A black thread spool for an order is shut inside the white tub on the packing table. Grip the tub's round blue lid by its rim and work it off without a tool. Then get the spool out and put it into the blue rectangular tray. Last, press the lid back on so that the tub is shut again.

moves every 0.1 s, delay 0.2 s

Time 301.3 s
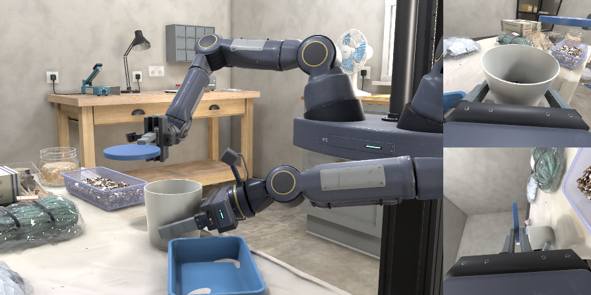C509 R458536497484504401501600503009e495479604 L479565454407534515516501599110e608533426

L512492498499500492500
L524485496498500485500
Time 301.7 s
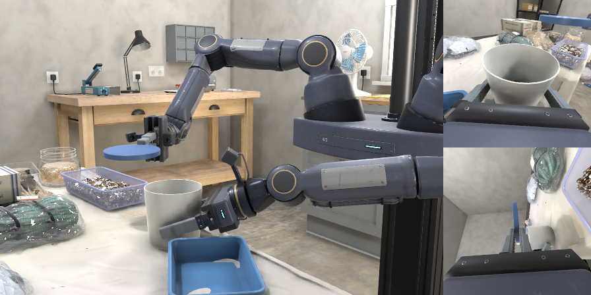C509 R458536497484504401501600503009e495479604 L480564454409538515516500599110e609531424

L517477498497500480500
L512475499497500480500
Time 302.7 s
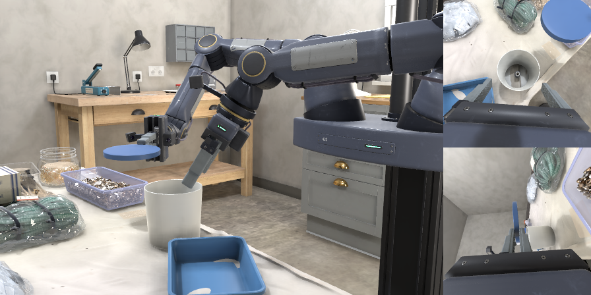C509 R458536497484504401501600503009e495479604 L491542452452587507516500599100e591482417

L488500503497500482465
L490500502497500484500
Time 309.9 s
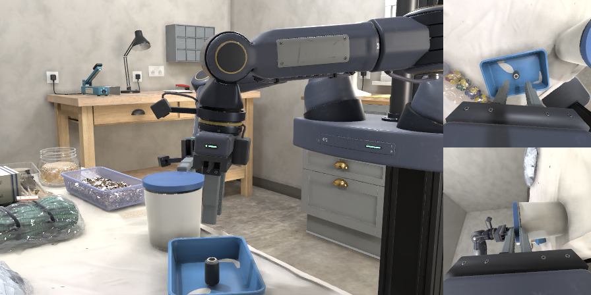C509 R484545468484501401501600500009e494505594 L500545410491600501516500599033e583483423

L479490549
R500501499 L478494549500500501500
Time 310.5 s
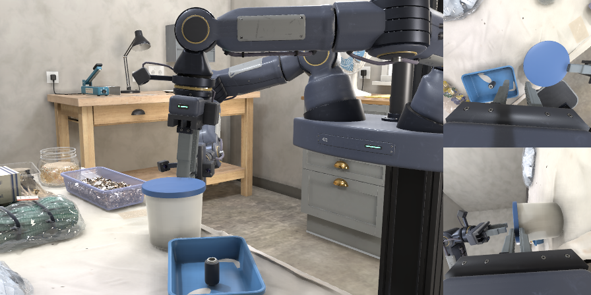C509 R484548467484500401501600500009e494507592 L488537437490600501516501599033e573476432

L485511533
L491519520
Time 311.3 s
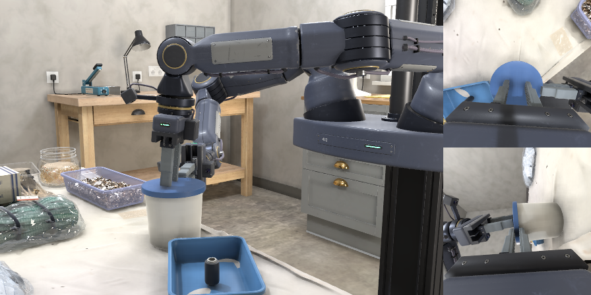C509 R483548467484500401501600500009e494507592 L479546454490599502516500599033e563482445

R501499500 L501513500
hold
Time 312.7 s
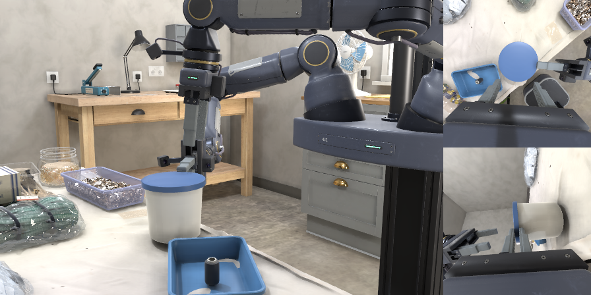C509 R484545467484501401501600501009e494505593 L492525452489599502516500599070e574469433

hold
R501503500
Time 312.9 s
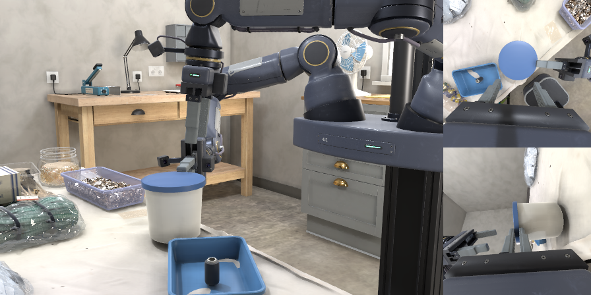C509 R483545467484501401501600501009e494505593 L492525452489599502516500599070e575468432

R501507500
R501507500
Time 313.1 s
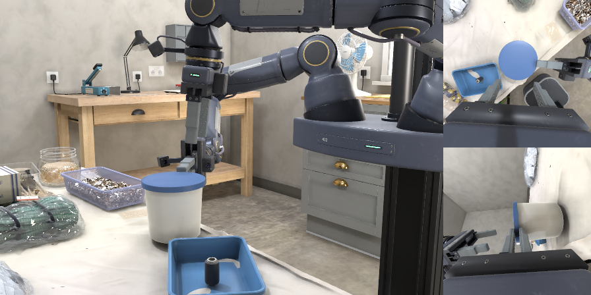C509 R483545467484501401501600501009e494505593 L492525452490599502516500599070e575468432

R501506500500500500517
hold
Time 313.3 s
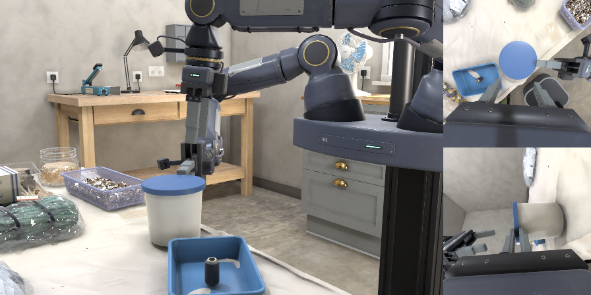C509 R483547467484501401501600500009e494506593 L492525452490599502516500599070e575468432

hold
hold
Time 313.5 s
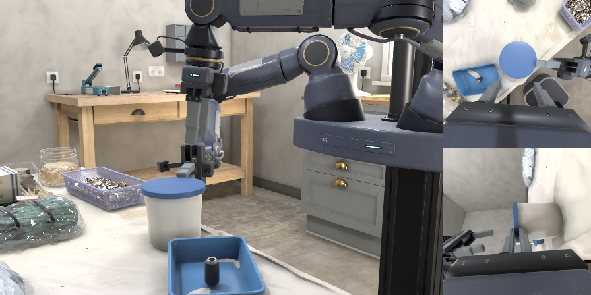C509 R483548467484501401501600500009e494507592 L492525452490599502516500599070e575468432

hold
hold
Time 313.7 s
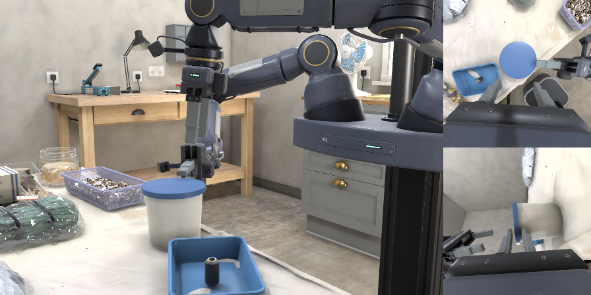C509 R483548467484501401501600500026e494507592 L492525452490599502516500599070e575468432

R502499502
R503499511
R505497522500500500534
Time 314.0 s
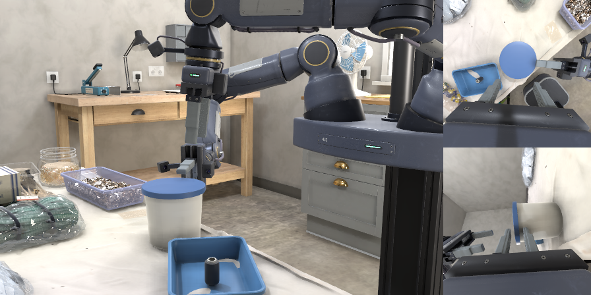C509 R483548467484501401501600500026e494507592 L492525452490599502516500599070e575468432

R507491534
R508486540
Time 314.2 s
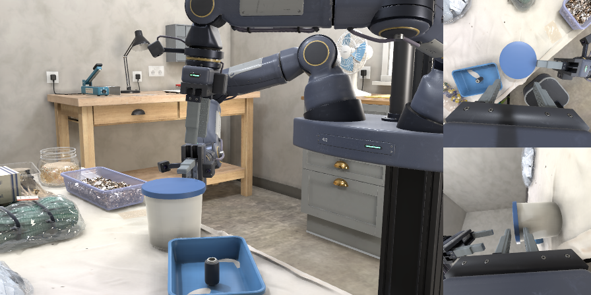C509 R484548469484501401501600500026e494506593 L492525452490599502516500599070e575468432

R507485538
R506487531
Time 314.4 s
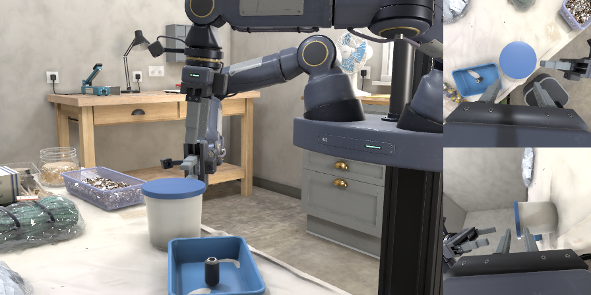C509 R485547475484501401501600500026e495503599 L492525452490599502516500599070e575468432

R505491517
R503496506
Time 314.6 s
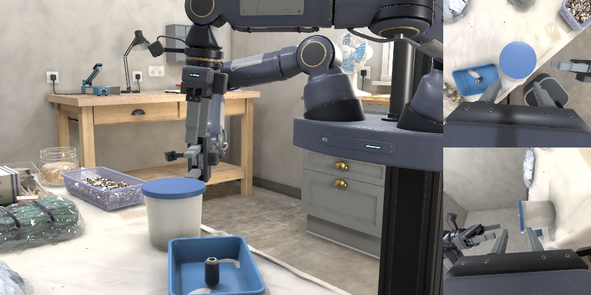C509 R486544484484501401501600501046e497498606 L492525452490599502516500599070e575468432

hold
hold
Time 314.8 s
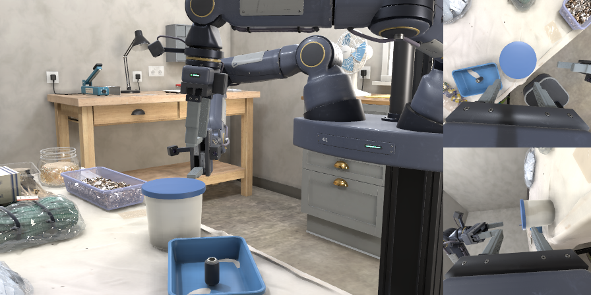C509 R487542488484501401501600501060e499495609 L492525452490599502516500599070e575468432

hold
hold
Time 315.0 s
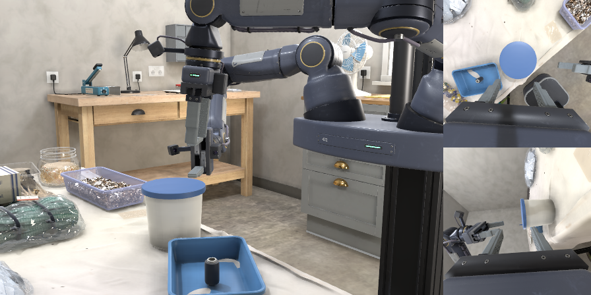C509 R487542488484501401501600500060e499495609 L492525452490599502516500599070e575468432

hold
hold
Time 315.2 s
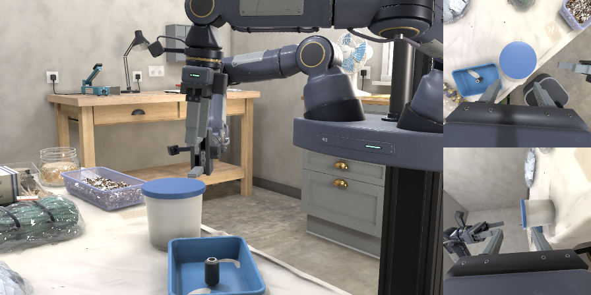C509 R487542488484501401501600500060e499495609 L492525452490599502516500599070e575468432

hold
hold
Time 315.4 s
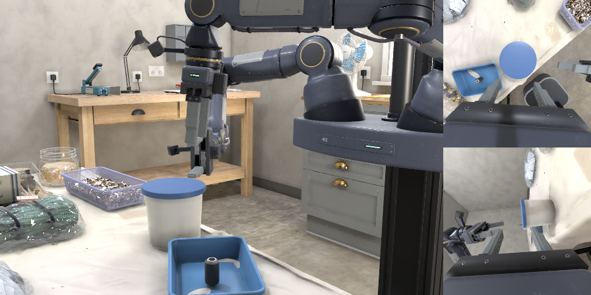C509 R487542488484501401501600500060e499495609 L492525452490599502516500599070e575468432

hold
hold
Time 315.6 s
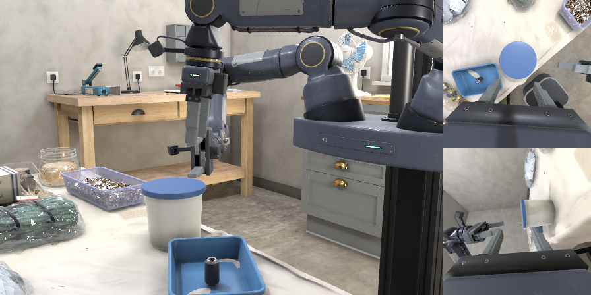C509 R487542488484501401501600500060e499495609 L492525452490599502516500599070e575468432

done
